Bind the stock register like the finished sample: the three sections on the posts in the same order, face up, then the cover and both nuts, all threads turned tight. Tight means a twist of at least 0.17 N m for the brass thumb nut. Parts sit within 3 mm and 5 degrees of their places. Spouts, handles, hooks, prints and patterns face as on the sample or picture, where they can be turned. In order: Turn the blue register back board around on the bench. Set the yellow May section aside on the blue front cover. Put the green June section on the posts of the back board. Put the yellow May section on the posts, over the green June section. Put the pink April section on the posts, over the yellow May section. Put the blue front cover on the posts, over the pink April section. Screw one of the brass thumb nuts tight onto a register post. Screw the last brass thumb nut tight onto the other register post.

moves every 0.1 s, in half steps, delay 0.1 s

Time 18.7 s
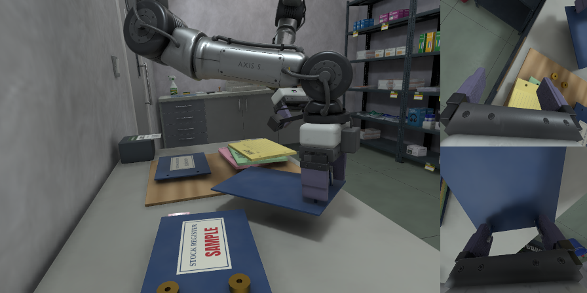C514 R538554356500600500565500576085e469483392 L555542444523576439413488452094e568452527

R502498480500538502500
R504498480500538500500
R500500478500538500500
R502500478500538500500
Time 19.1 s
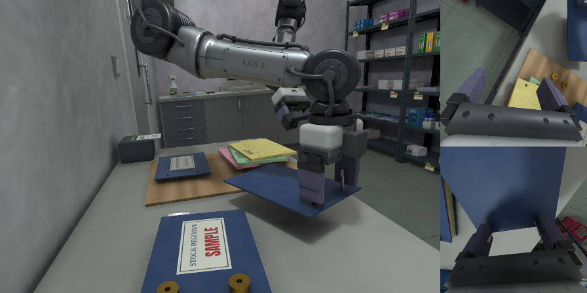C514 R539554352500600500584500555085e472482393 L555542444523576439413488452094e568452527

R502498480500538500500
R502500480500538500500
R502506482500536500500
R503512484500530500500
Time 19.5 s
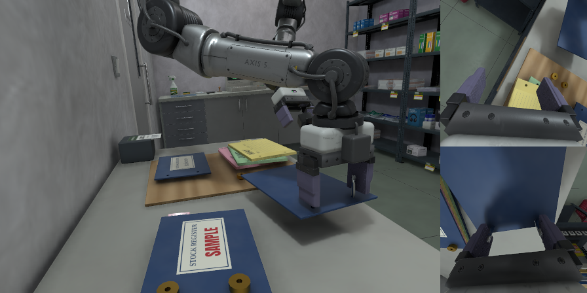C514 R539554348500600499595500530085e475482393 L555542444523576439413488452094e568452527

R501530490500520500500
R499546494500512500500
R500554498
R502550498
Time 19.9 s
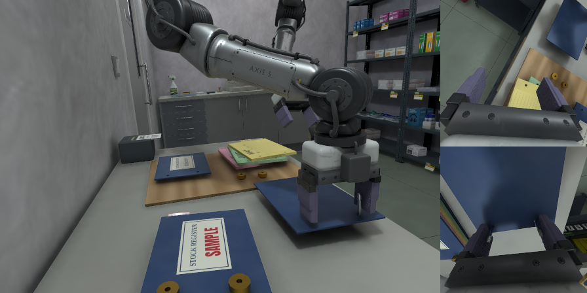C514 R539561346500600499599500517085e480480392 L555542444523576439413488452094e568452527

R502536500e524484480
R500520500500500500510e512490483
R498508500500500500505
hold
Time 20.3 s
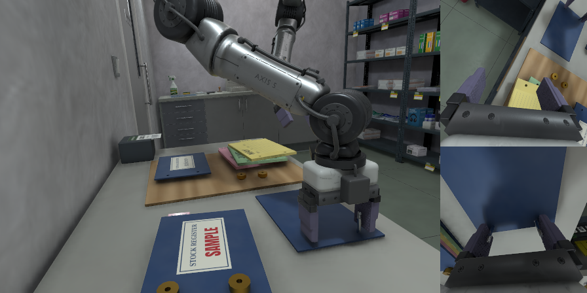C514 R539568346500600499599500517085e485477388 L555542444523576439413488452094e568452527

hold
hold
hold
R500502500500500500504
hold
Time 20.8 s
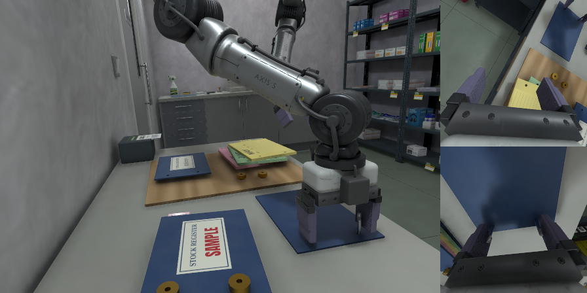C514 R539568346500600499599500517090e485476387 L555542444523576439413488452094e568452527

R500500500
hold
hold
hold
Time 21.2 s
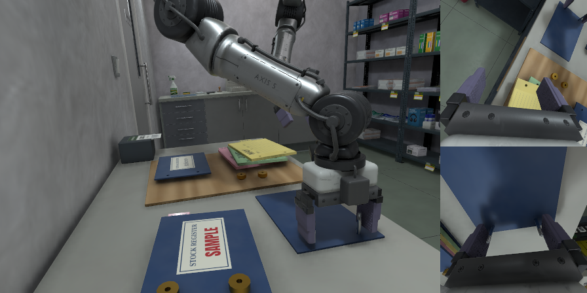C514 R539568346500600499599500517094e485476387 L555542444523576439413488452094e568452527

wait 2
R500490500
R500478500
R499454506
R497434514
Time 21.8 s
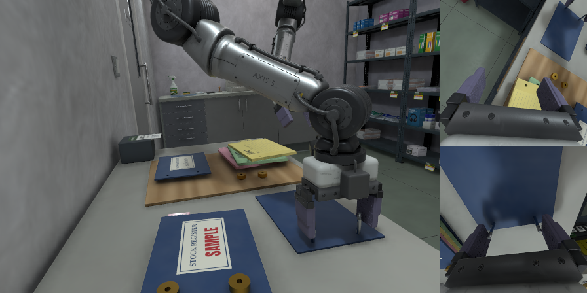C514 R539565346500600499599500517094e483477388 L555542444523576439413488452094e568452527

R493426533
R489432549
R492452545
R495470530
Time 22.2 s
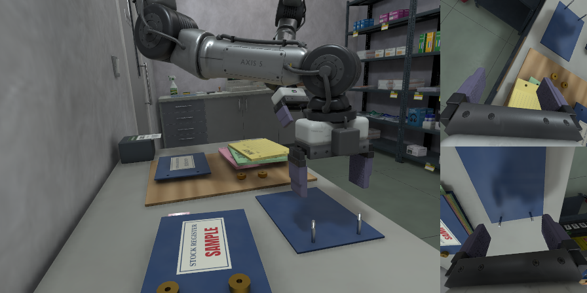C514 R538551353500600499599500517094e473483396 L555542444523576439413488452094e568452527

R497486512
hold
hold
hold
B499500499
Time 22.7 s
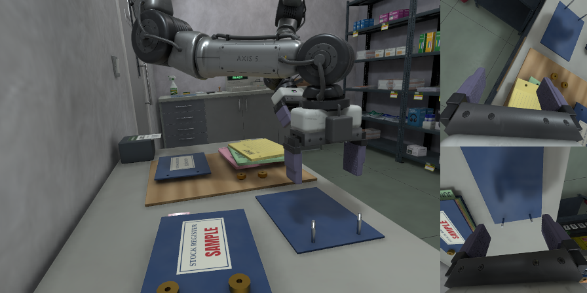C514 R537548356500600499599500517094e470485399 L555542444523576439413488452094e568452527

B491501489
B478503472
B464504454
B456503444
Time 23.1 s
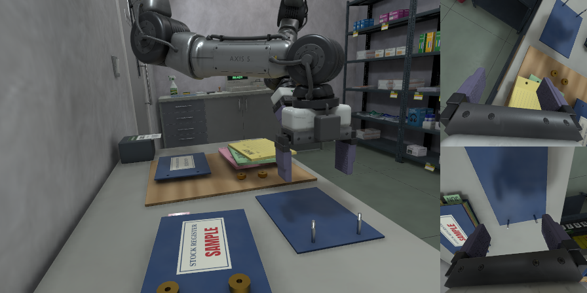C514 R532548359500600499599500512094e468485404 L554542446520576438411488457094e570452529

B455501443
B463500453
R502498498500500500500 B476499470
hold
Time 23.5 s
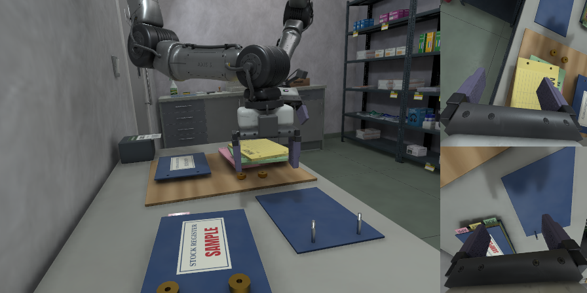C514 R515548374500600499600500497094e458485428 L549542457510576436405488470094e578452535

hold
hold
hold
hold
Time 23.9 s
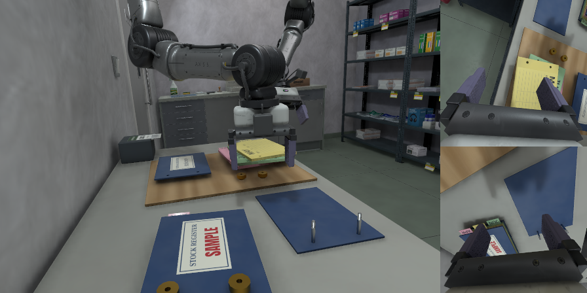C514 R514548374500600499600500496094e457485431 L549542456510576436405488471094e579452536

hold
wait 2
R500500502500498500500
R500500502498494500500
R499502506498488500500e497502510
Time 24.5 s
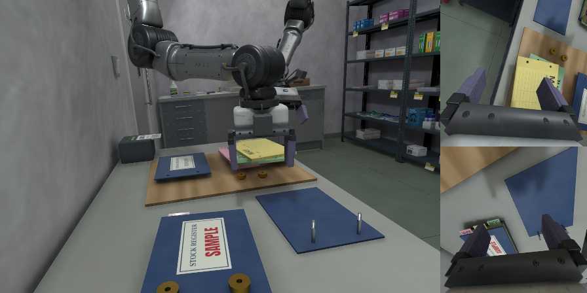C514 R514548374500600499600500497094e457485431 L549542457510576436405488471094e579452536

R499504508496482498500
R501504512496478498500e496506518
R499502514494472499500e496506522
R500504518494466499500e496506526
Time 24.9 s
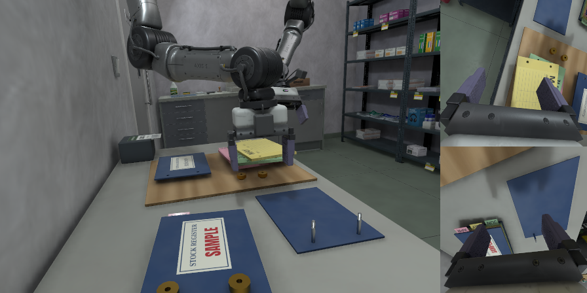C514 R514548376501600497600499506094e456485433 L549542457510576436405488471094e579452536

R500504520492462497500e491508529
R500504520490458499500e489508531
R498502524490452499500e489508535
R500502526488448501500e488508539
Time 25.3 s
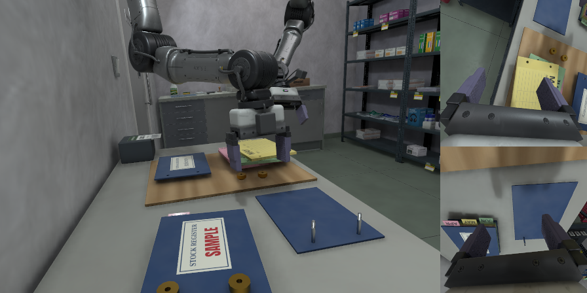C514 R514549380503600492594500534094e455487439 L549542457510576436405488471094e579452536

R499500528486446501500e488508543
R499498530486442503500e486506545
R497496532486438505500e486504547
R497496532484436504500e485504551
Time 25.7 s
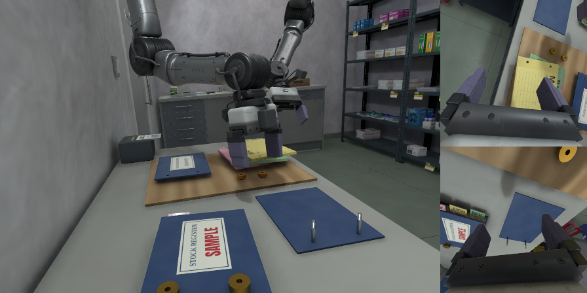C514 R514549386507599485574505567094e452488447 L549542457510576436405488471094e579452536

R497494534481434506500e483502553
R497490536479432508500e483500555
R497486536477430510500e483498555
R497484536477430512500e483498557
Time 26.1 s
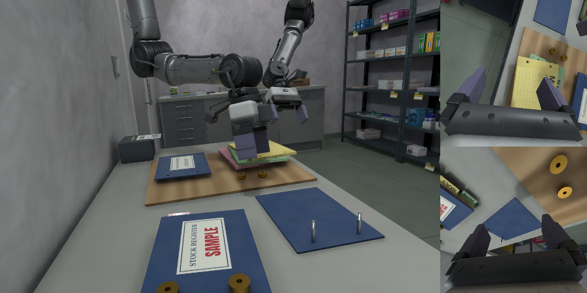C514 R514548393511597476535518592094e449489458 L549542457510576436405488471094e579452536

R495482536477432514500e483496557
R495478536474432516500e483494557
R495476536474432518500e483492557
R495474534474432520500e485490555
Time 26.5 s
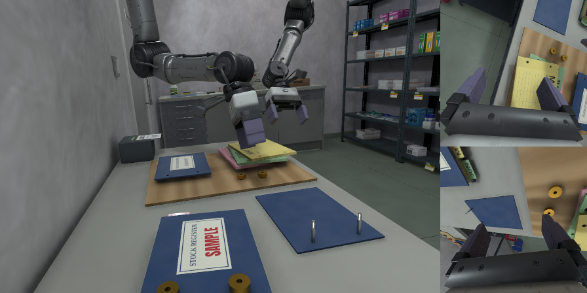C514 R513544400516593467485535592094e446488470 L549542457510576436405488471094e579452536

R493474533472434520500e485488555
R493472531472438521500e483486553
R491470531472440521500e483486551
R493468528474442524500e485484549
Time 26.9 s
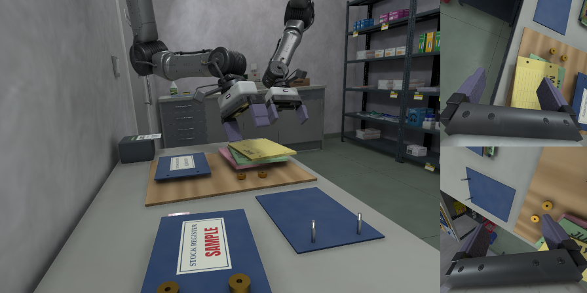C514 R512538407520589458440545567094e443486481 L549542457510576436405488471094e579452536

R491468527474446524500e488484547
R492468525474450524500e486482545
R490470525476452524500e486482541
R492470521478456522500e489482537
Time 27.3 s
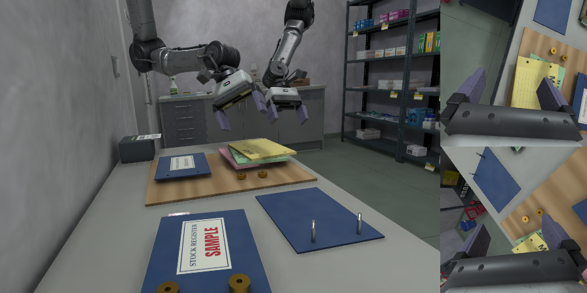C514 R510531413523584451414541529094e440482491 L549542457510576436405488471094e579452536

R492472519478460520500e489484535
R492472517480464520500e491484531
R493474515482468518500e491486529
R495478512484472517500e494486524
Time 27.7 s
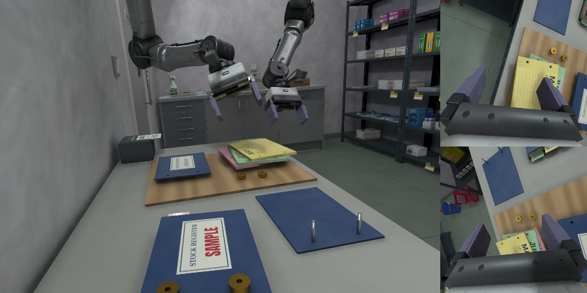C514 R508525417526580446404528496094e437479498 L549542457510576436405488471094e579452536

R493482509485478515500e492488521
R495484510487482513500e494490518
R495486508491486509500e495492514
R497490506493488507500e497494510
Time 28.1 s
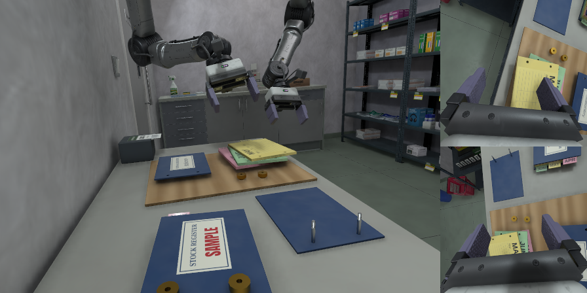C514 R507521419527577442404516477094e436476503 L549542457510576436405488471094e579452536

Re497496506
R500498502
R500498500500500500500
hold
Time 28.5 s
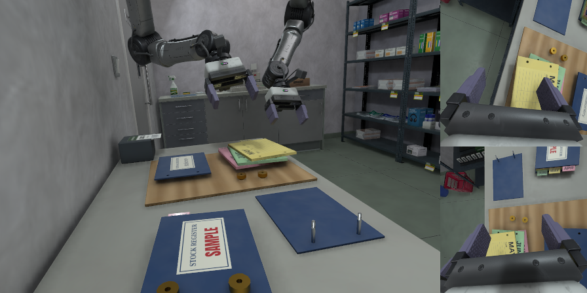C514 R507520420527576441405512472094e436476504 L549542457510576436405488471094e579452536

hold
R500504502
R499510508500500500495 L500502502500500500495
R496526522 L498508504
